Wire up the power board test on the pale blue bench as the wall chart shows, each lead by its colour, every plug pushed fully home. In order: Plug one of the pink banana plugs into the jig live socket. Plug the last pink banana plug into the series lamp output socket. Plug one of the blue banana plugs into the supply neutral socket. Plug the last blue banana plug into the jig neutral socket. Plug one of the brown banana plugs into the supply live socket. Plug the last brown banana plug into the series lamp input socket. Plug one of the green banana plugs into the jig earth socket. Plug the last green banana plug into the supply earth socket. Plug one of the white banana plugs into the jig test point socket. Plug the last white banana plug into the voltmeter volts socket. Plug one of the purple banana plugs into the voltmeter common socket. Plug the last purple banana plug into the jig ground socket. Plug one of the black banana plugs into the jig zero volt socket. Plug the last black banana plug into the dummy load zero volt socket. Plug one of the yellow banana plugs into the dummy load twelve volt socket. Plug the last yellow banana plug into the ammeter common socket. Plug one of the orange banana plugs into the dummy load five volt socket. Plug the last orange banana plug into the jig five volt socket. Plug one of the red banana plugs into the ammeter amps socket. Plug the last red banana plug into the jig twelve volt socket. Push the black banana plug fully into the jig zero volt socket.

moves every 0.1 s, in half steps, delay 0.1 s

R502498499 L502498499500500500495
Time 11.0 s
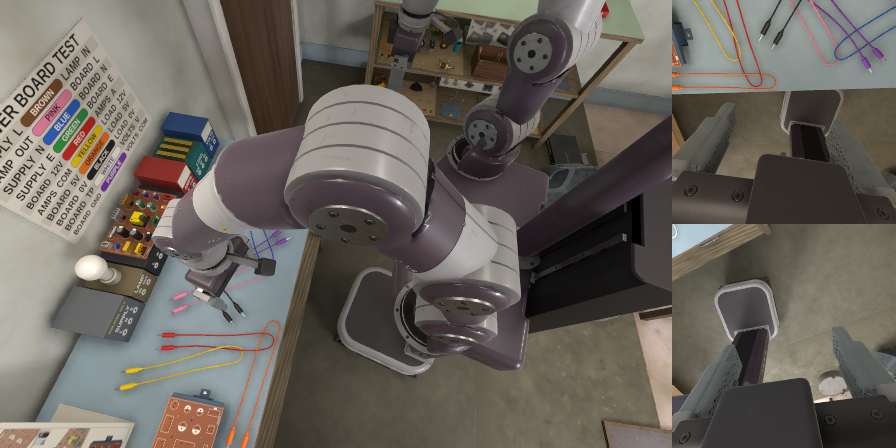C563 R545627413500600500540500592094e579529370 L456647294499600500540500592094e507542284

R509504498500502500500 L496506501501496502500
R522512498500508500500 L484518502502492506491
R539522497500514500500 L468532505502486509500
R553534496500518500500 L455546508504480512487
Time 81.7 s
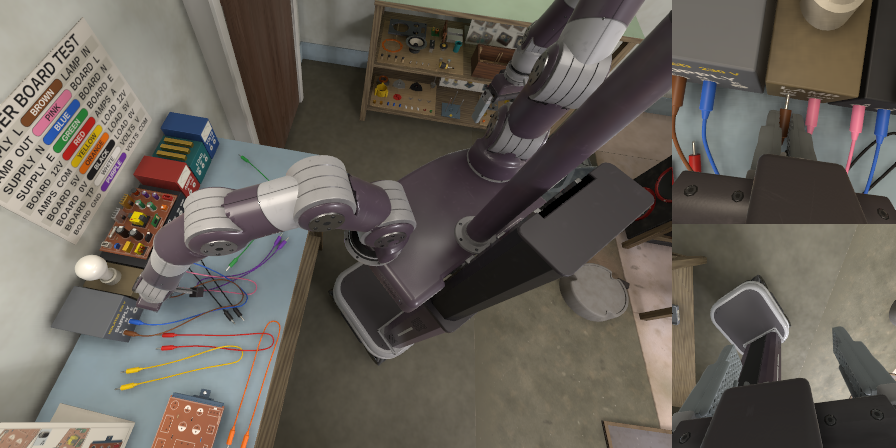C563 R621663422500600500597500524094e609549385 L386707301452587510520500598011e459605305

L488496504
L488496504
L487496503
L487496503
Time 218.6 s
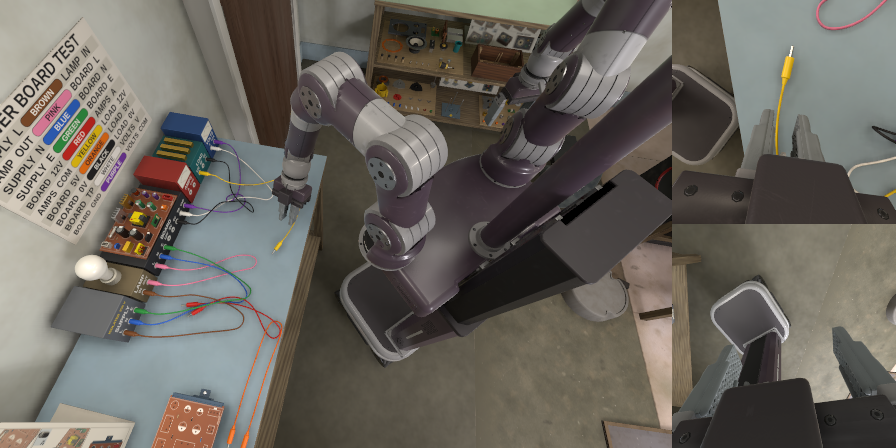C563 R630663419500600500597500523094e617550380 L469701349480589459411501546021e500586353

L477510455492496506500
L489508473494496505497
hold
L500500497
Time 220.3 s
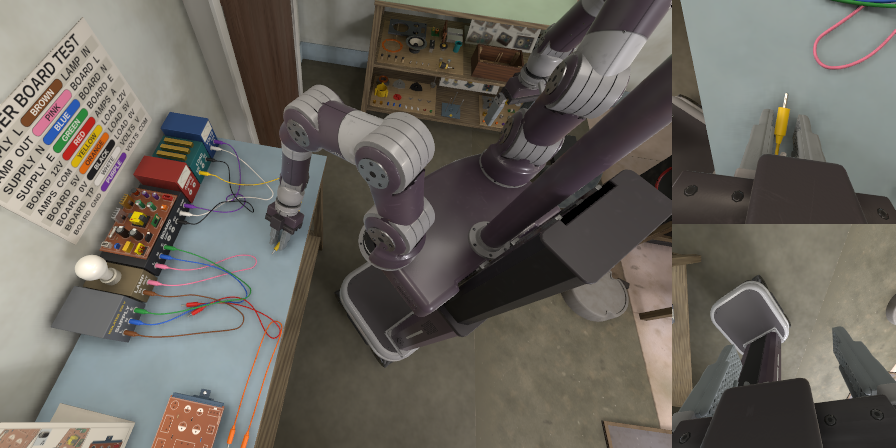C563 R629663419500600500597500523094e617550380 L465714341474586457415500553023e496599352

L502500499
L502500499500502500477
hold
hold
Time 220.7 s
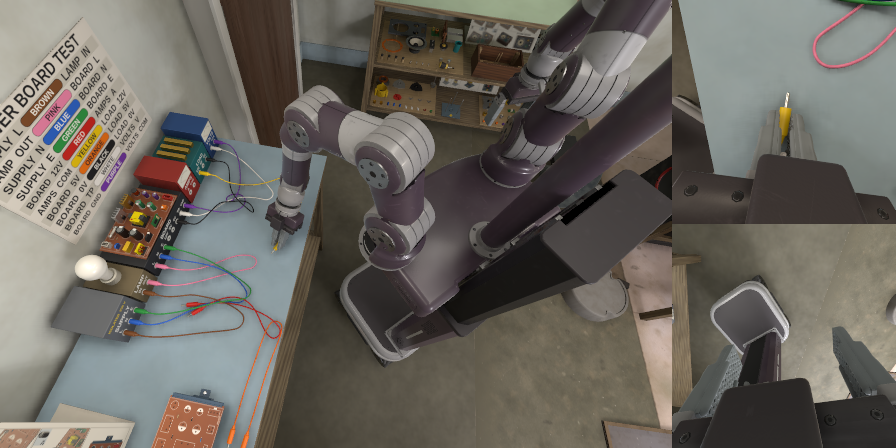C563 R630663419500600500597500523094e617550380 L465715341473586457416500554011e496599352

hold
L502498499
L502494499
L500490500
hold
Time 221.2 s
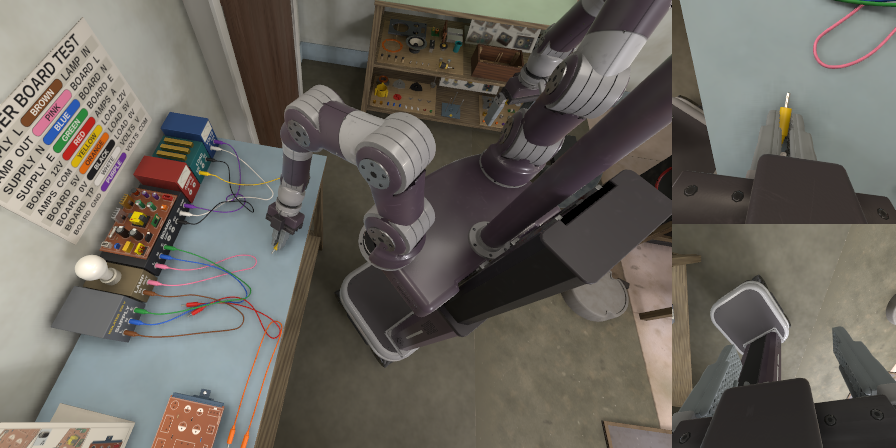C563 R630663419500600500597500523094e617550380 L465713341473586457416500554011e497598352

hold
hold
L504482505
L507462509502502499500
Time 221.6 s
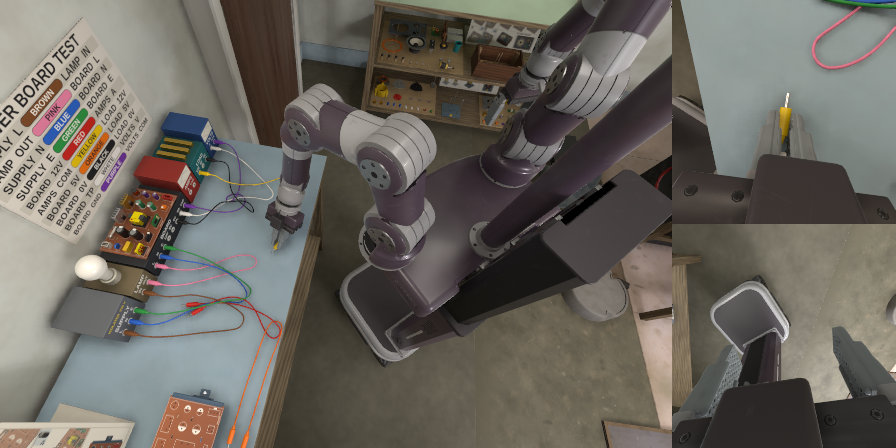C563 R629663419500600500597500523094e617550380 L465712342473586457416500554011e497596352

L511446517500510500500
Re500502500 L510436523500520500500e529444498
L506438523500528500500
L499448524499534498500
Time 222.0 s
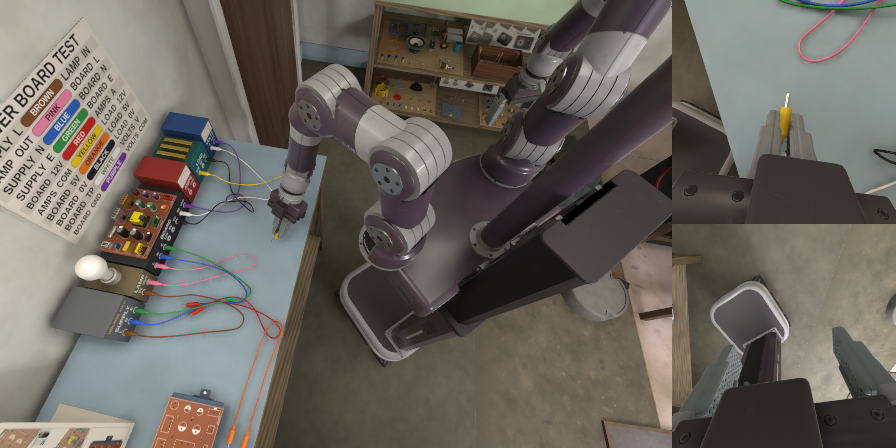C563 R630663419500600500597500523094e617550380 L467698347466587464426499568011e504585350

L487458528499536498500
L475468533500534500500
L461478538500534500500
L451486541500536500500
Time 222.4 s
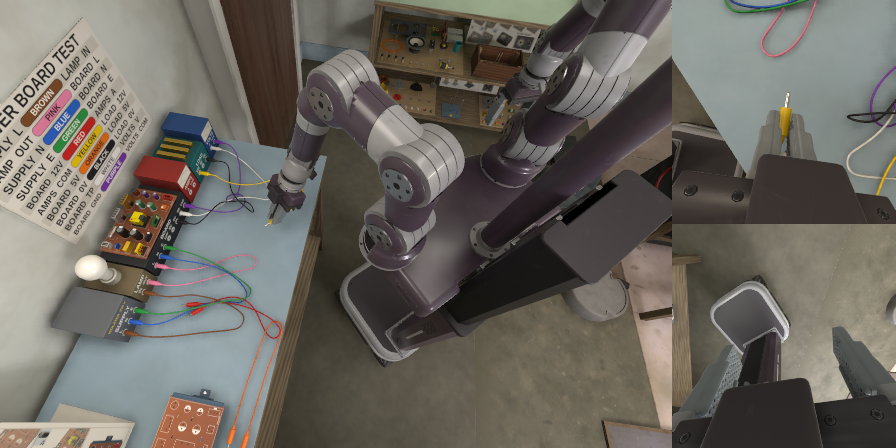C563 R630663419500600500597500523094e617550380 L462692354459587472444500583011e506579349

L444492545500536500500
L439496546501536502500
L435500547501536502500
L432504549500536500500
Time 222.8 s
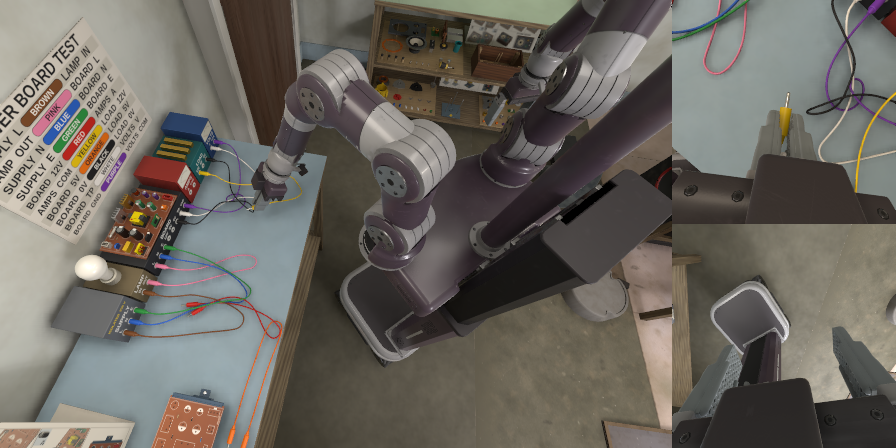C563 R630663419500600500597500523094e617550380 L448691364453587484469501595011e501581350

L427506553503536500500
L424506552503536500500
L420510551501536502500
L415516550501534502500
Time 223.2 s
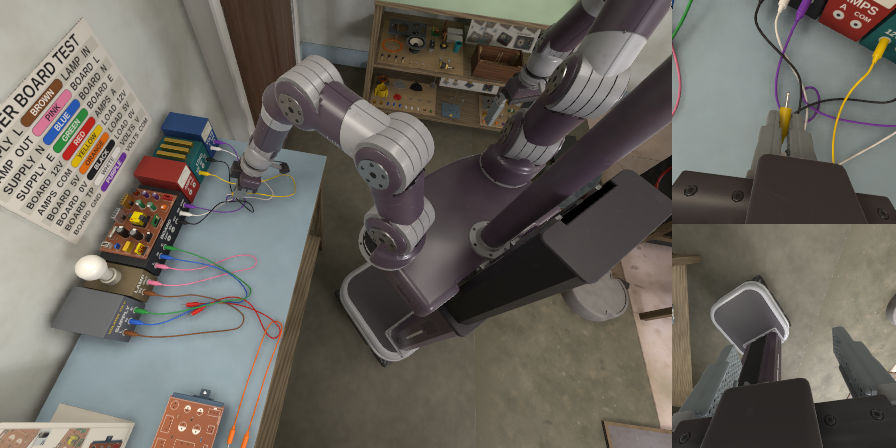C563 R630663419500600500597500523094e617550380 L431693375451587497496501600011e492586353

L409522546503532500500
L411528542503528500500
L421536532501520502500
L433540525501514502500
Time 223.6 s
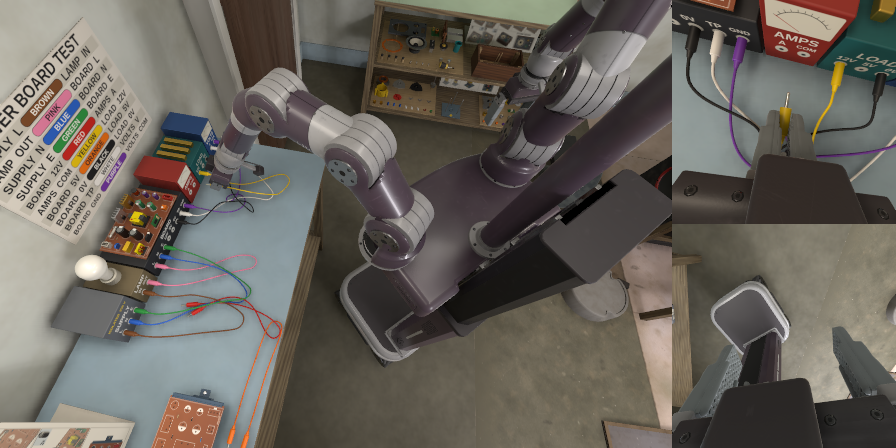C563 R629663419500600500597500523094e617550380 L413700384452587507516501599011e478596356

L454534516
L475524507502502503500
L490512500
L499502498
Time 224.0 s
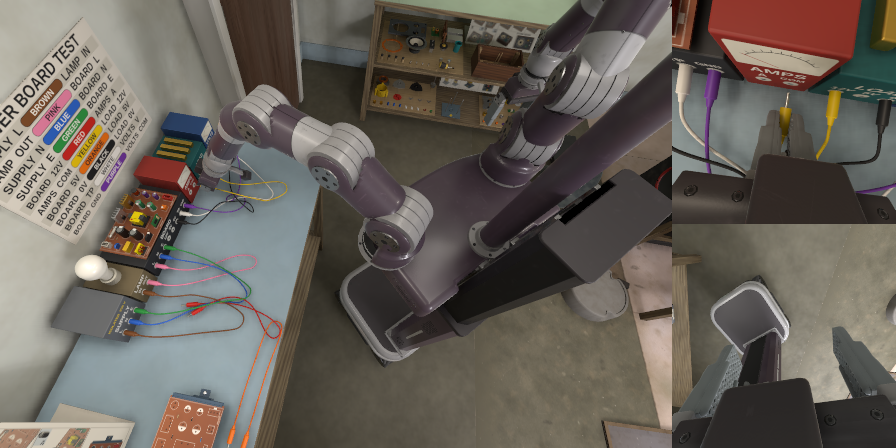C563 R629663419500600500597500523094e617550380 L406707386451587510520500598011e473604357

L502498499500500500500
hold
hold
hold
L498498501
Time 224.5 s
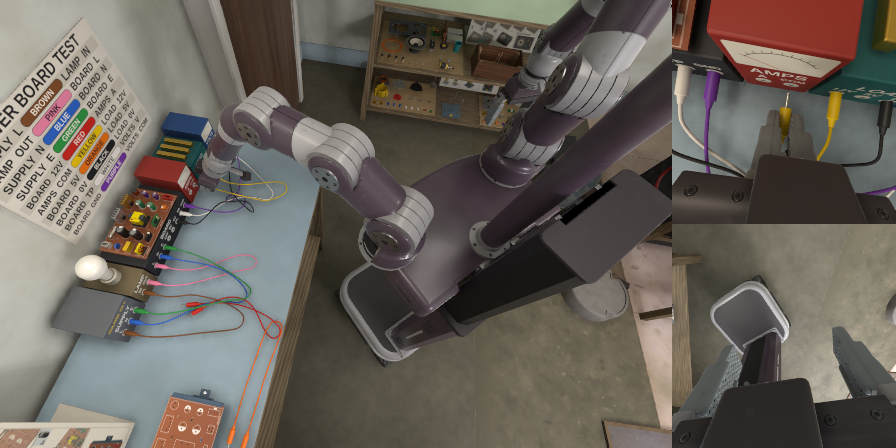C563 R629663419500600500597500523094e617550380 L406707387451587510520500598011e473604357

L495498504
L494500502
L490498500
L490498500
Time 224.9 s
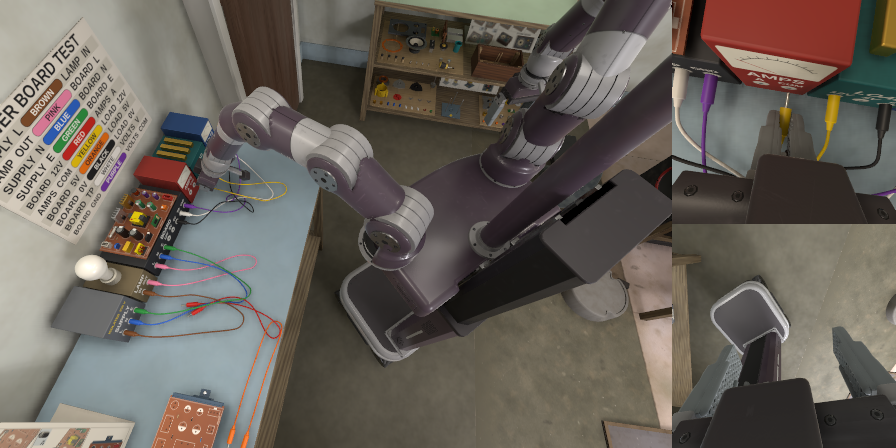C563 R629663419500600500597500523094e617550380 L404707387451587510520500598011e472605358

L490496500
L488496502
L487498503
L487498503
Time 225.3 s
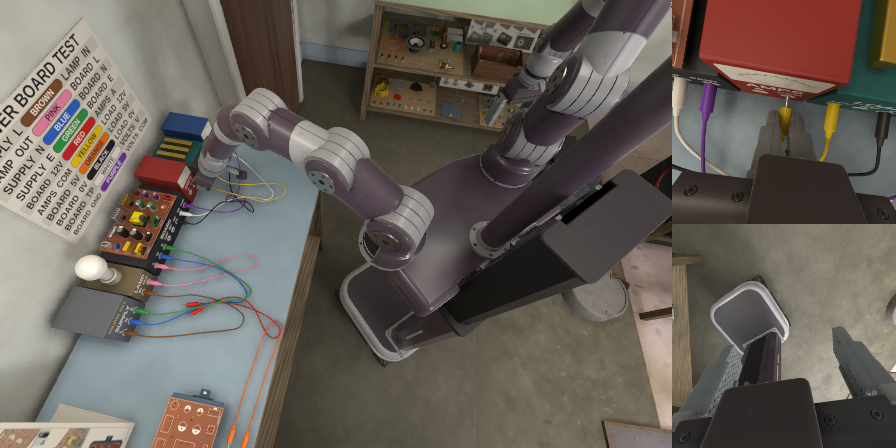C563 R630663419500600500597500523094e617550380 L402707388451587509519500598011e471606358

L487498503
L487498503
L484498502
L480498503
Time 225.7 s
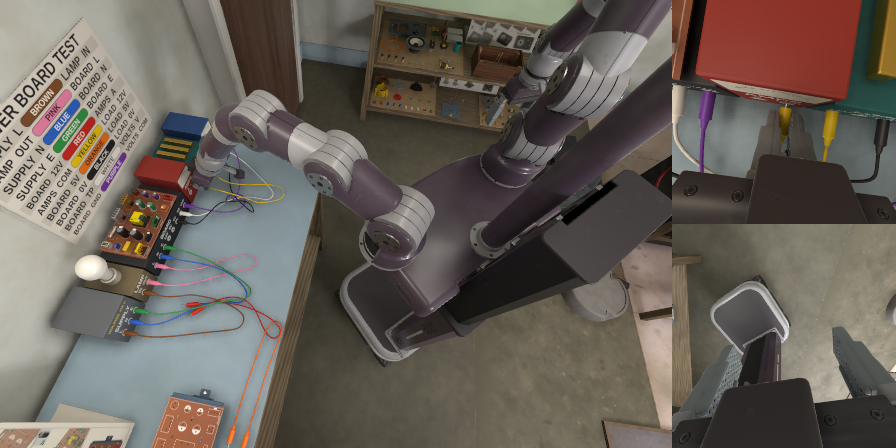C563 R630663419500600500597500523094e617550380 L400707388452587509520501598011e470607358

L487498503
L496498501
L500498500
hold
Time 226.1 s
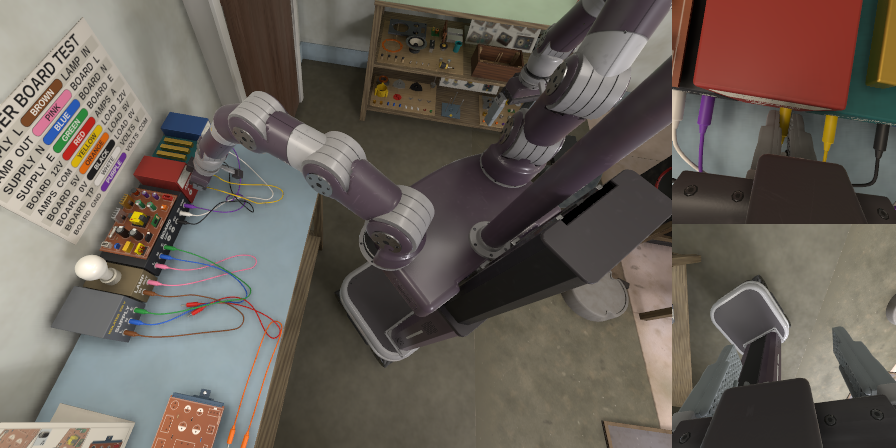C563 R629663419500600500597500523094e617550380 L400707388451587509519500598011e470607358

hold
hold
L500498500500500500514
L502496499500500500508
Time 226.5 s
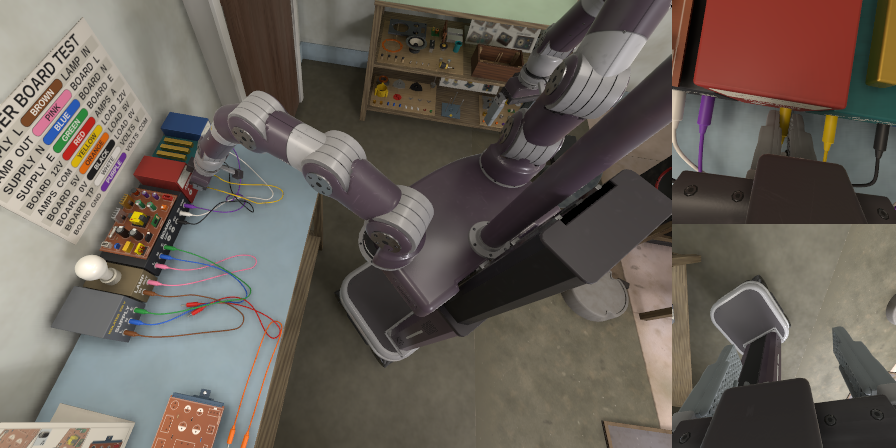C563 R629663419500600500597500523094e617550380 L400707388451587509519501598012e470607358

L506482498
L514466492
L524458469501494502500
L530462441501486502500
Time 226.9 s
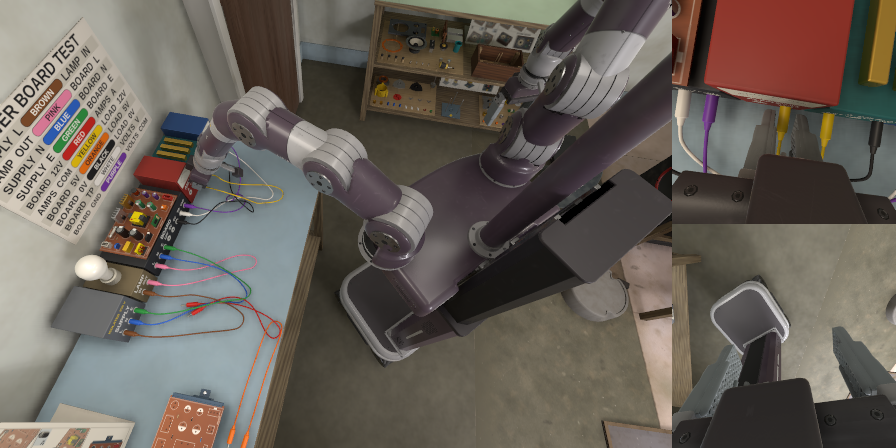C563 R629663420500600500597500523094e617550380 L402701385451586509518500598019e472600356

Re500502500 L532478418500478500500e515456468
L534492401499474498504
L534500394499472498500
L534500391500472500500
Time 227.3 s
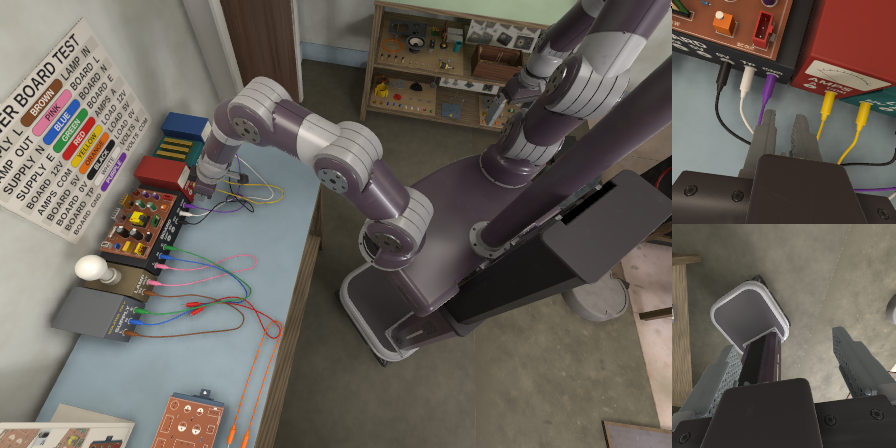C563 R629663419500600500597500523094e617550380 L409698365450587500500500600023e476593347

L532500393500472500497
L534500391499472498500
L535500393497472500500
L534500394497472500500
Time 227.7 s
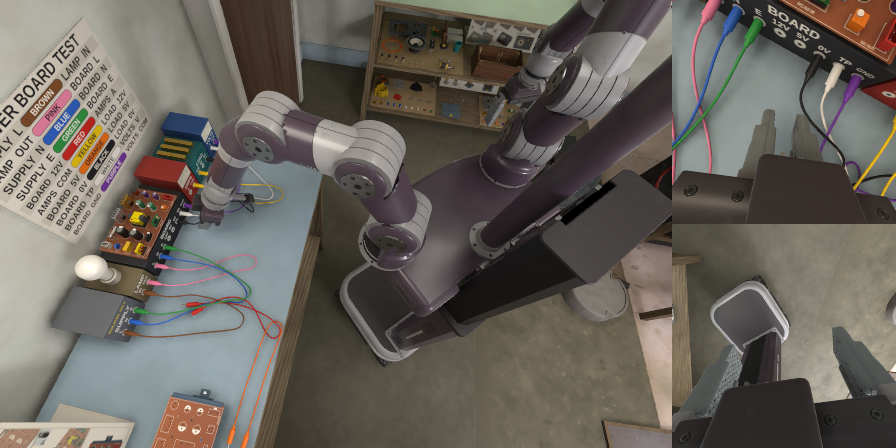C563 R629663419500600500597500523094e617550380 L416698342451586490480499598020e481591336

Re500502500 L534500394499472498500e512490454
L535500393499472498500e512490454
L534500394500472500500e515494455
Re502494506 L534500394498472501504
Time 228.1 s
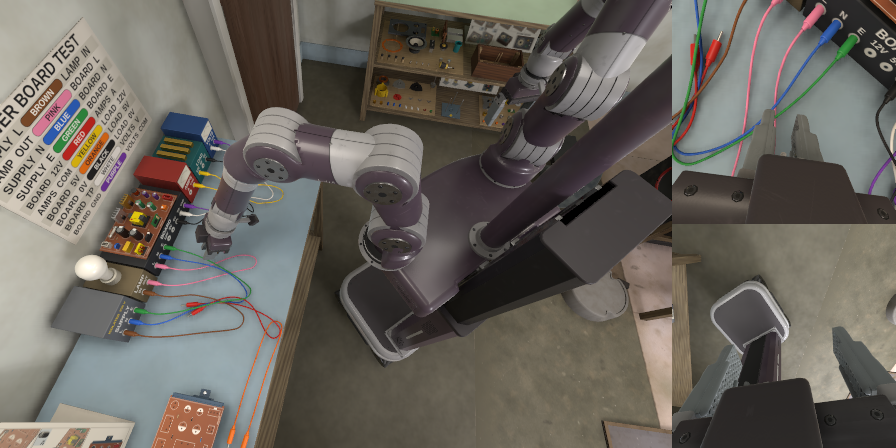C563 R629663419500600500597500523094e617551379 L423699319454587481460499592020e485589325

L534498394497472500500
L535498396499472498500
L536502395499472498500
L535500393497470500500
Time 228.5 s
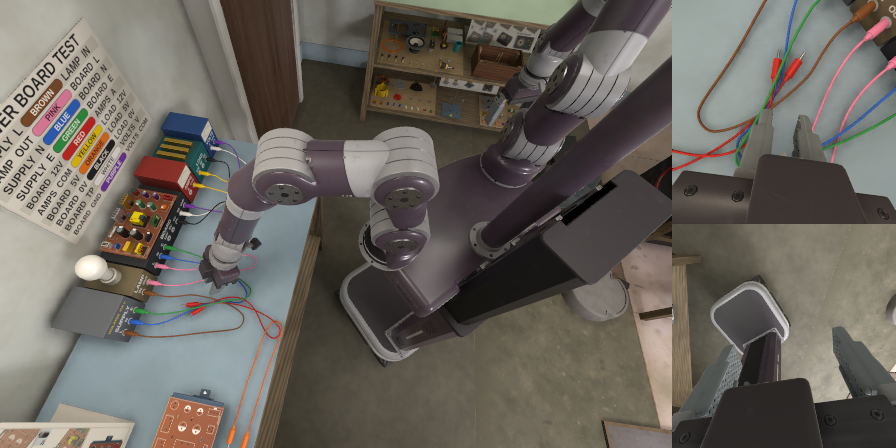C563 R630663419500600500597500523094e617550380 L430699296459587472442500582024e488589315

L534498394497470500500
L535498396500472500500
L536500397500472500503
L536500397497472500500
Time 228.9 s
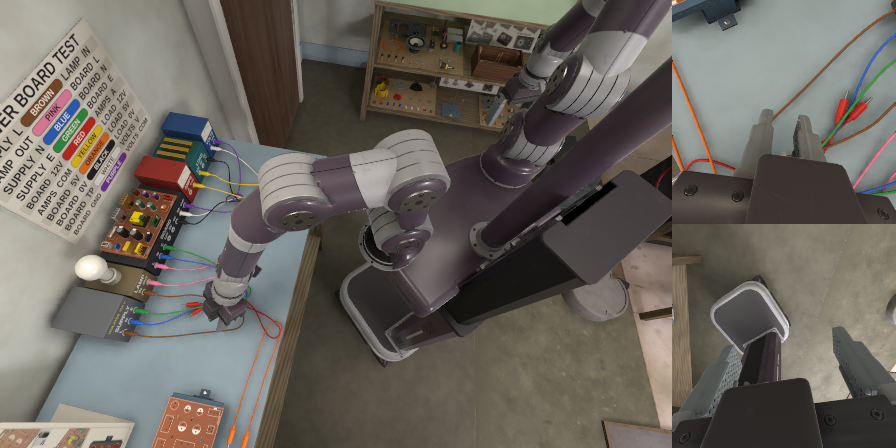C563 R629663419500600500597500523094e617550380 L436699276465587465428499570024e491589305

L535498396497472500500
L533498397499472498500
L536498397499472498503
L536500397497472500503
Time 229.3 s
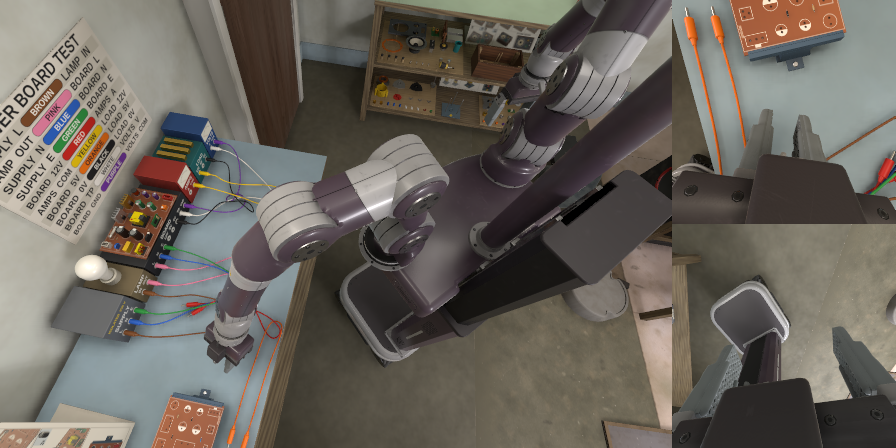C563 R629663419500600500597500523094e617550380 L444699250475587458414500551027e491590293

L536502397497472500496
L536504400500472500500
L530510410500474500500
L527514422497478500500
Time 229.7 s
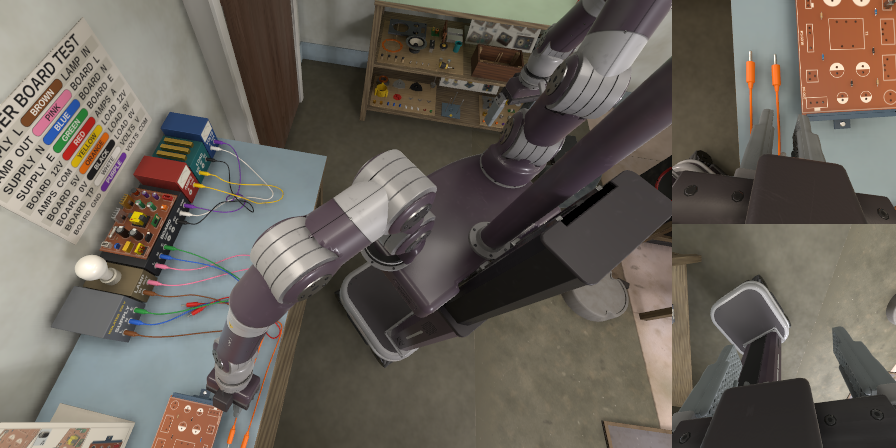C563 R630663419500600500597500523094e617550380 L451700231482587454406500535023e491593281

L521514443497484500500
L514510463497490500500
L508504484
hold
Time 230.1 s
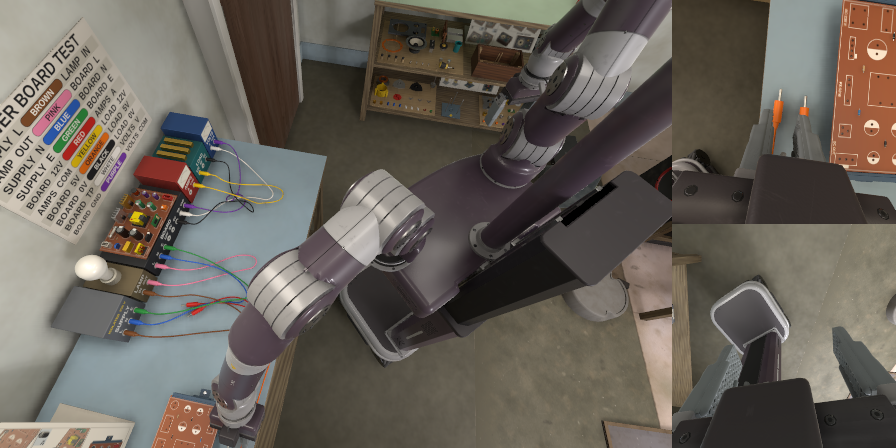C563 R629663419500600500597500523094e617550380 L455703220488587452403500525023e491596276

L501498502
hold
hold
hold
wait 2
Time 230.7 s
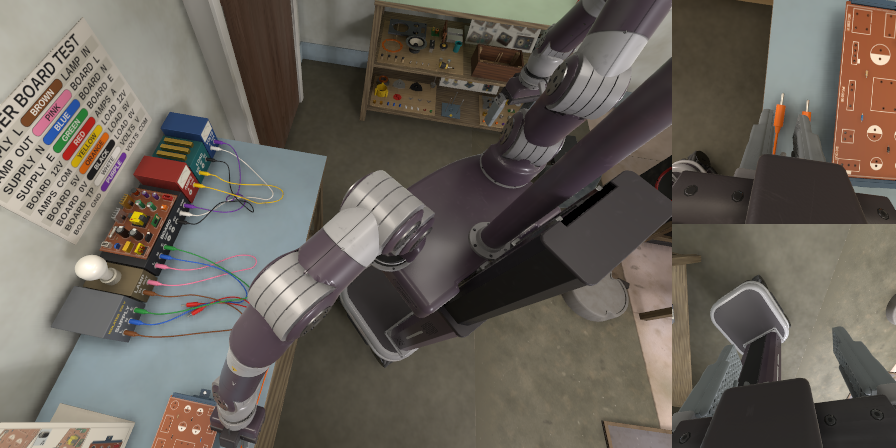C563 R629663419500600500597500523094e617550380 L455703220488586451403500525023e491596276

L501498504
hold
hold
hold
L500510497500498500500
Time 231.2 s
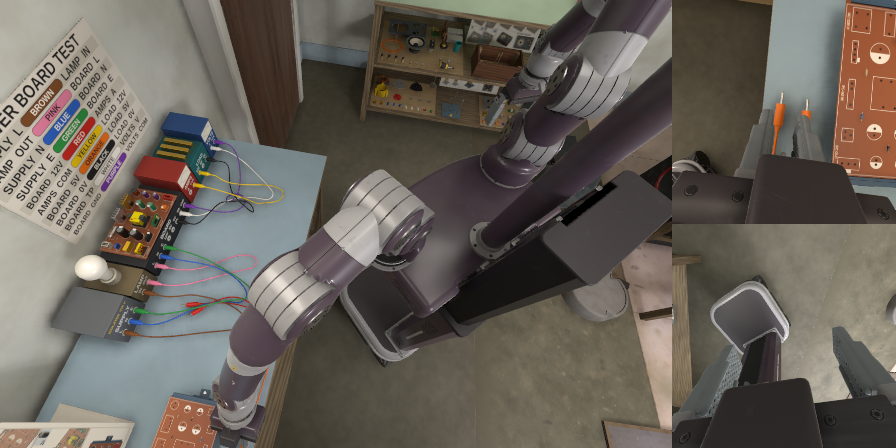C563 R629663419500600500597500523094e617550380 L455703220488586451403500525023e491596276

L502522493
L501532492
Re500502500 L501538494e489530483
L503534498
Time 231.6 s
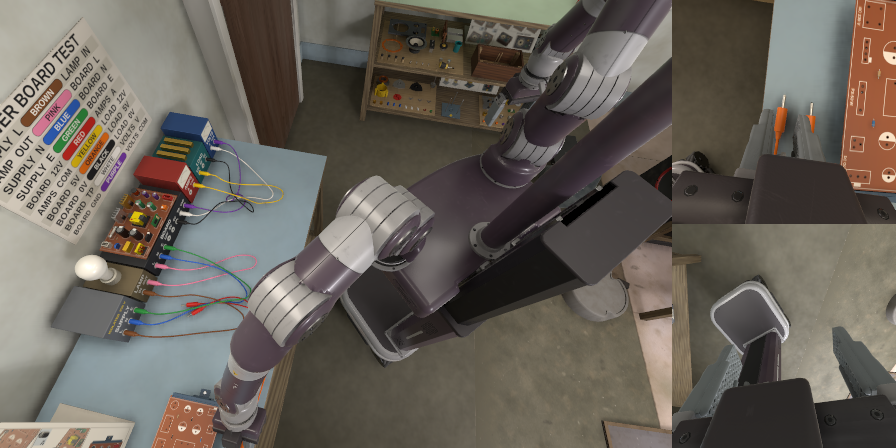C563 R629663419500600500597500523094e617550380 L455712218488587452403501525023e489602273

L503524500
L501514502
hold
L500500503
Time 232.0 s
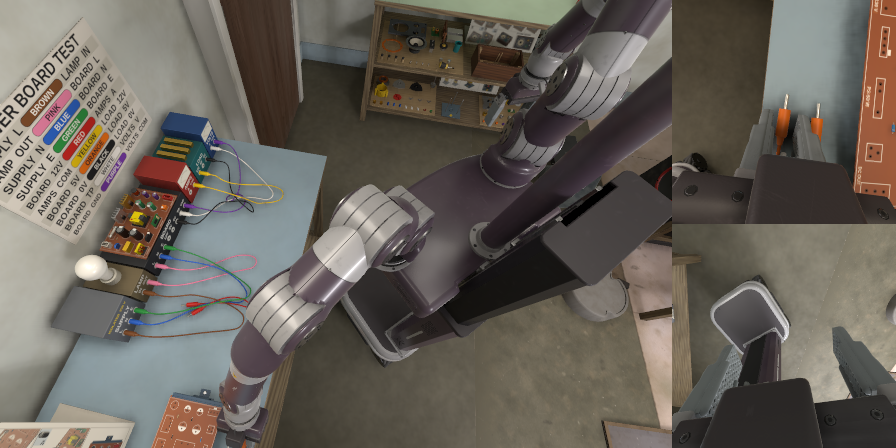C563 R630663419500600500597500523094e617550380 L455714218488587451403501524022e488606273

hold
hold
L501500502500500500477
hold
hold
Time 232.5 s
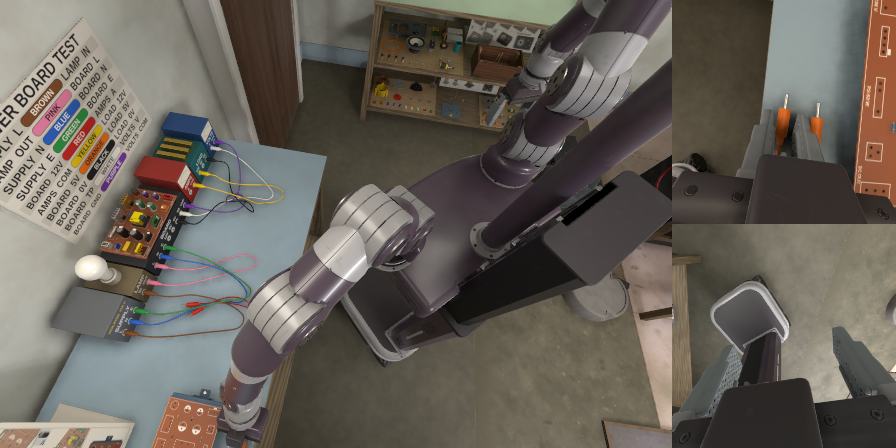C563 R629663419500600500597500523094e617550380 L455714218488586451403500524011e488606273

hold
L501498502
L501494502
L501490502
hold
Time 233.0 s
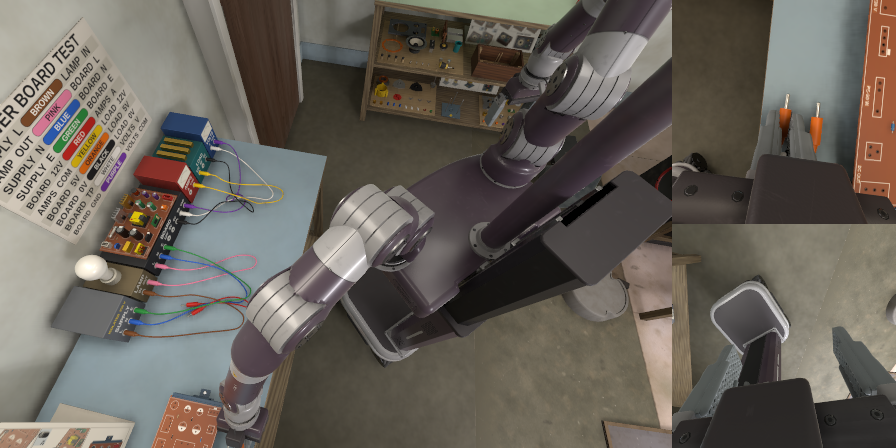C563 R629663419500600500597500523094e617550380 L455713218488587451403500524011e489605273

hold
hold
L499490518
L500480538
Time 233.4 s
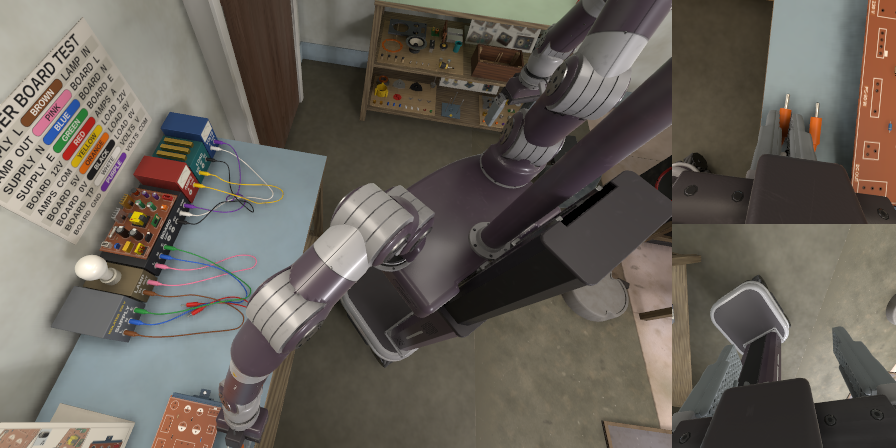C563 R629663419500600500597500523094e617550380 L455712221488586451403500524011e489604274

L500470564500504500500
L499466585500508500500
L498466594500520500500
L495468596502532499500
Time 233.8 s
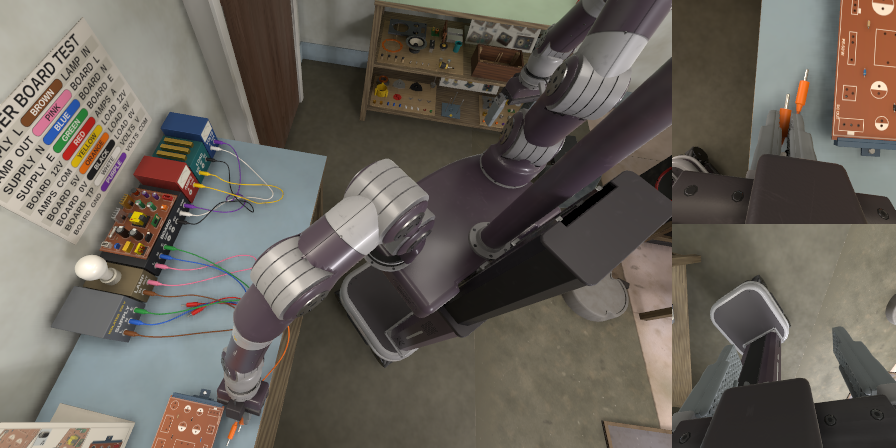C563 R629663419500600500597500523094e617550380 L454706236484586452405500532011e492596286

L493470595503536500500
L495472593503536500500
L496472595502538499500
Re500502500 L495470596502538499500e530468548
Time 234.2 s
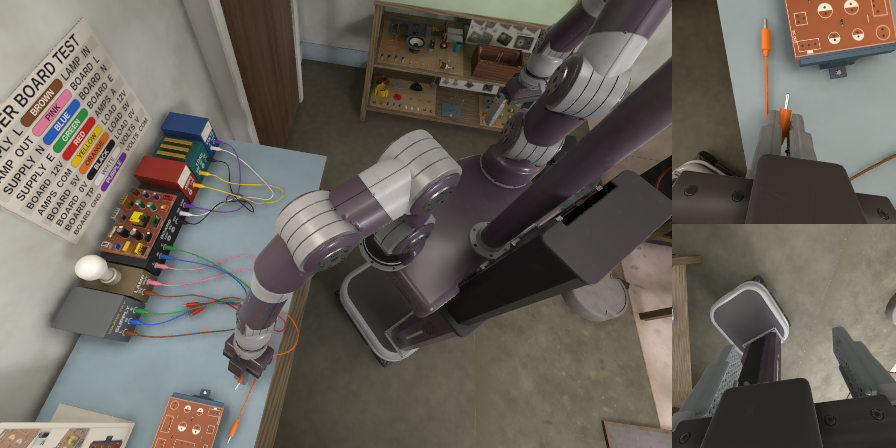C563 R630663419500600500597500523094e617550380 L453699257471586458418500557011e500590299

L495470596503538498500
L495472596503538498500
L495472596500538497500
L497472597500538497500
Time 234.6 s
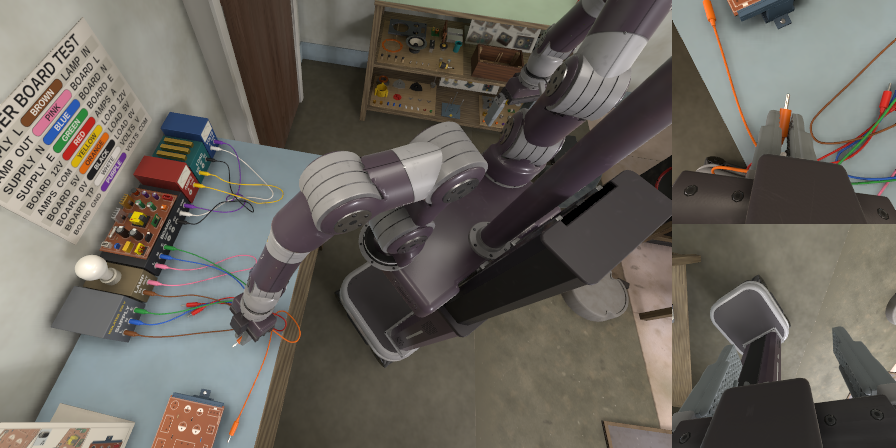C563 R630663419500600500597500523094e617550380 L452693278462587468437502578011e507583308

L498474601500538497500
L502478606501538494500
L507482609501536494500
L511486614499534496500
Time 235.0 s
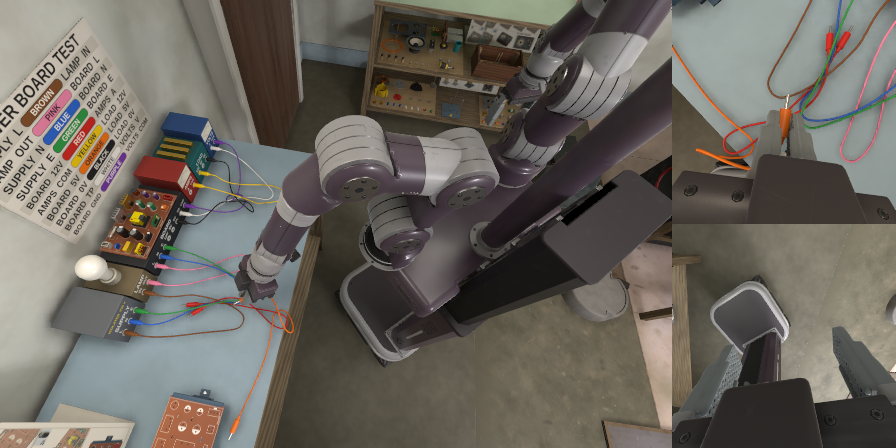C563 R630663419500600500597500523094e617550380 L453687304457588479463505593011e509576316

L515490613499532498500
L518494613500532500500
L524498614504530502500
L527502611505528503500
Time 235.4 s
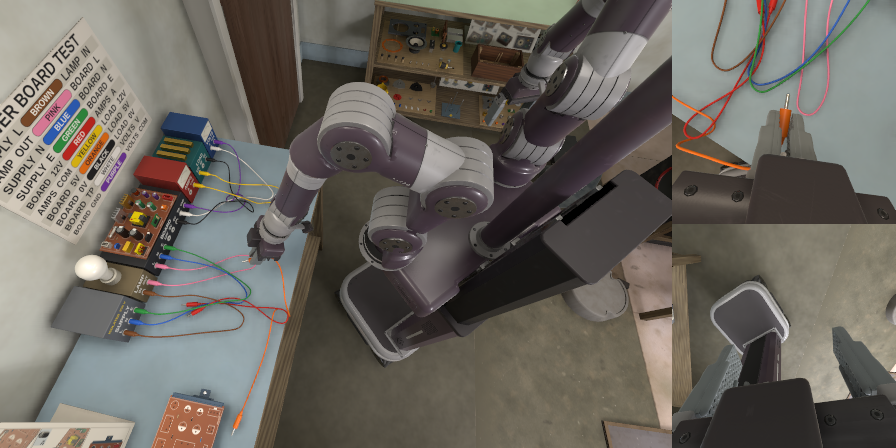C563 R630663419500600500597500523094e617550380 L458686329452587488485505599011e511573325

L527504611507526505500
L527506611509526505500
L527506614511526507500
L530506614511526504500
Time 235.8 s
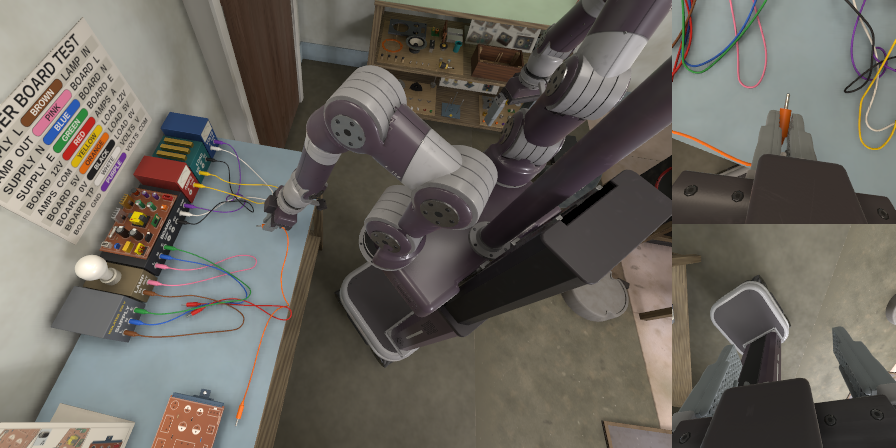C563 R630663419500600500597500523094e617550380 L463688350447585500501501600011e515575334

L530504612506526498500
L531506610498526491500
L531506610498526494500
L533508612500526497500
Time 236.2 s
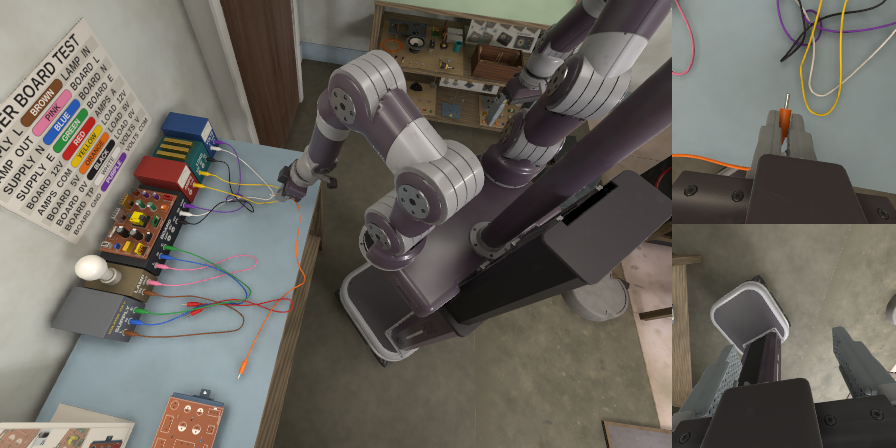C563 R629663419500600500597500523094e617550380 L471690377451586510522501598011e515576346

L533506612502524499500
L533504612502524499500
L530504612502526499500
L530504612502526499500
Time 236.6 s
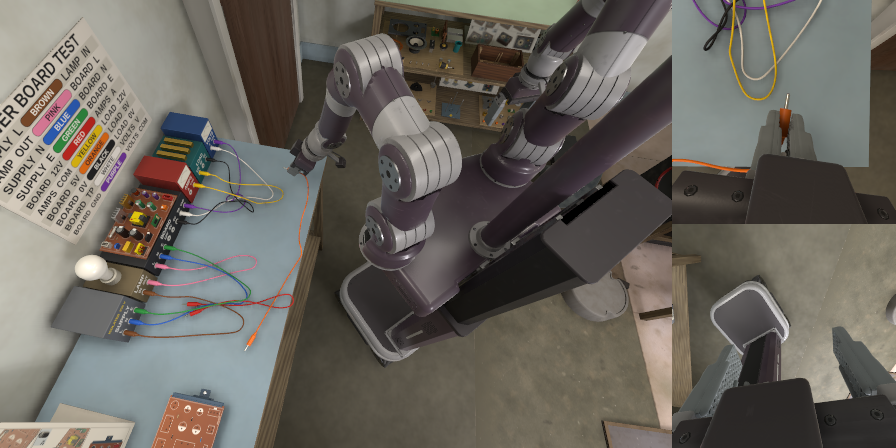C563 R630663419500600500597500523094e617550380 L477691398453587517537501593011e517579360

L533506612502524499500
L533506612503524500500
L531504610503526500500
L533504609502526499500
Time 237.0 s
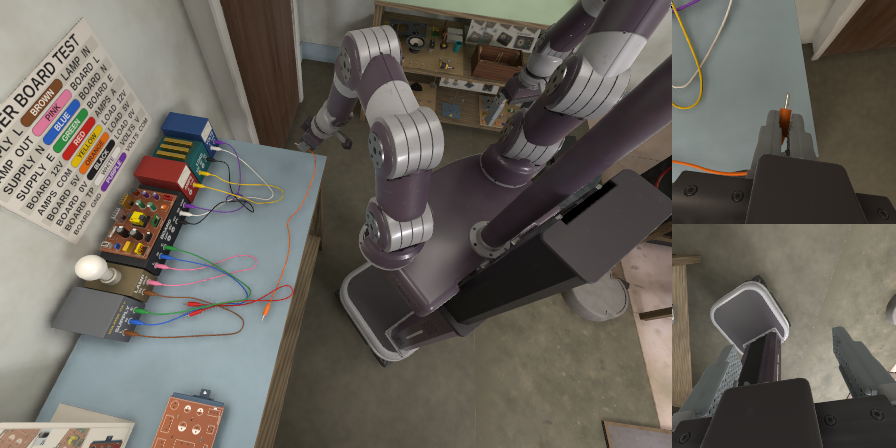C563 R630663420500600500597500523094e617550379 L484693426458587527555501584011e519584373

L533504609502524499500
L531504610503524500500
L533504612504524499500
L533504612506524501500
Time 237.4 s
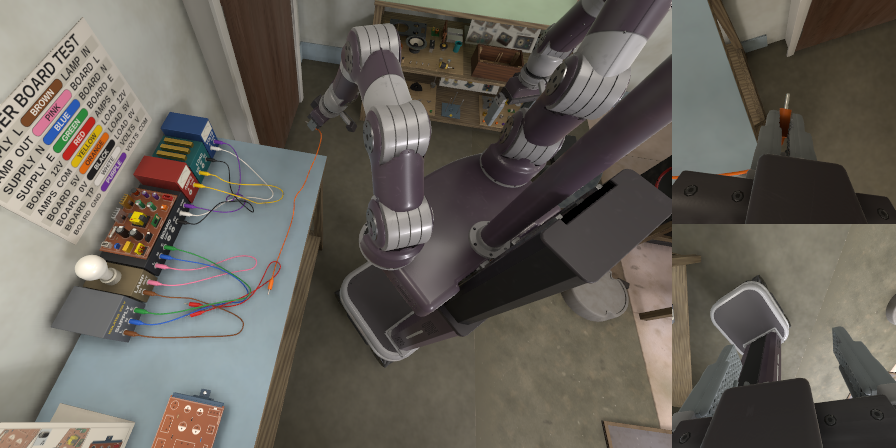C563 R630663420500600500597500523094e617550379 L491694450463587534568500573011e522591385

L526504610507522505500
L512502603507518505500
L472502555505504503500
L432500498504492502500
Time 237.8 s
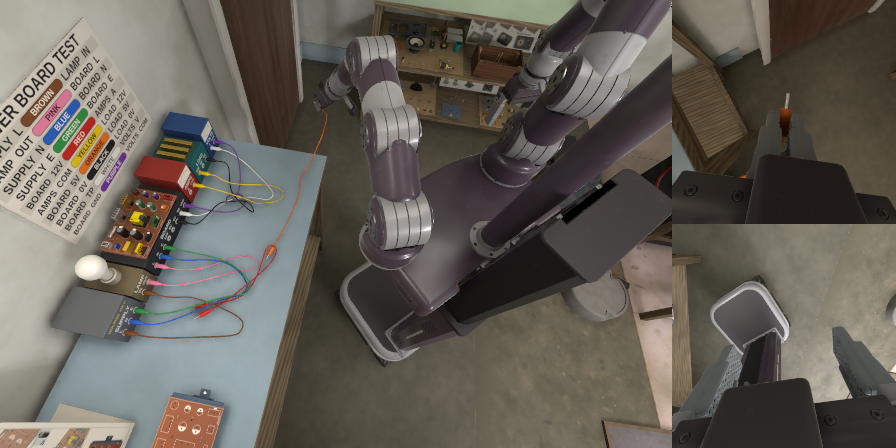C563 R630663420500600500597500523094e617550379 L492696466464585539574501567011e522601392

L416498452502484499500
L418498425499480496500
L420498415496478495500
L421498417493478495500
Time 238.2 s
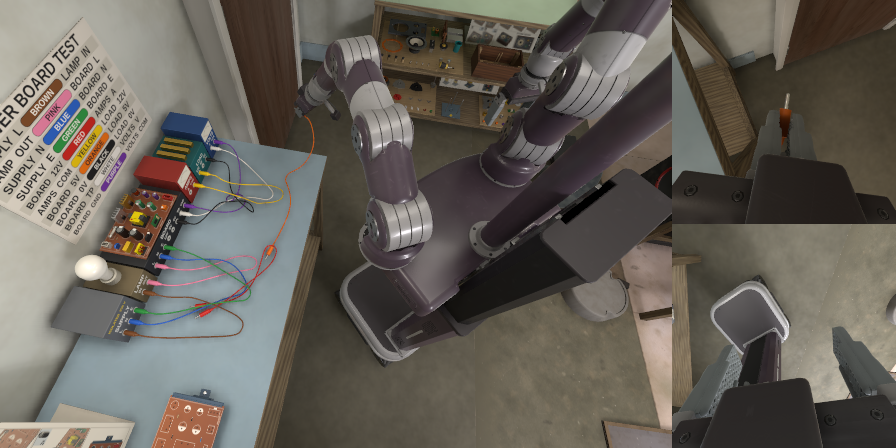C563 R630663419500600500597500523094e617550380 L471696450461586532563499578011e512597387

L421498417493478495500
L421498417496478495500
L423498416496478495500
L423498416498478497500
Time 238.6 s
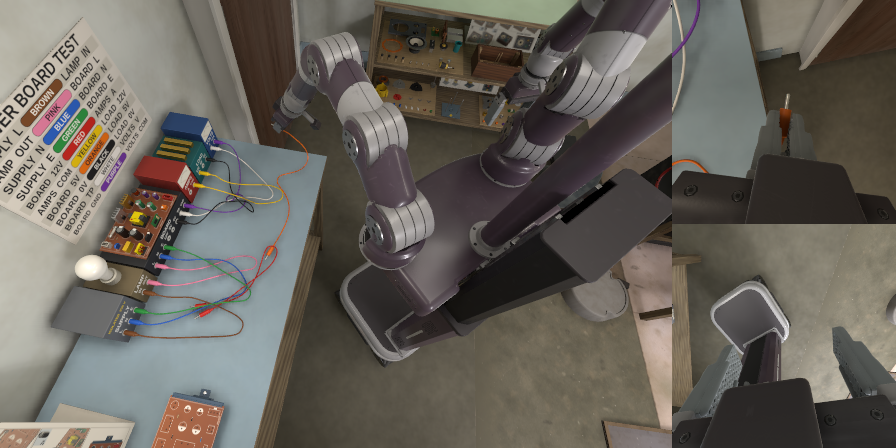C563 R630663420500600500597500523094e617550380 L456695435460588525551499586011e502593380

L420498418499478498500
L419500421499478498500
L416502426498476501500
L413506432500476503500
